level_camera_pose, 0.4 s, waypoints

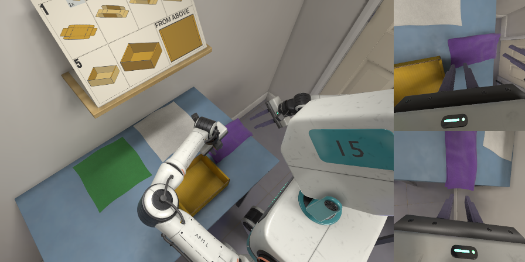R 305 932 659, -50 84 21, -48 -47 74, 35. L 104 881 481, 23 95 22, 70 -32 64, 26. Base. Camera 969, 2 84 54, 100 -2 0
R576733415450584521452453574035 L526720370523595522570468564026 B500500500

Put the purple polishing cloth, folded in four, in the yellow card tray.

R577731421455589500469484594038 L518712371524594524585468541029
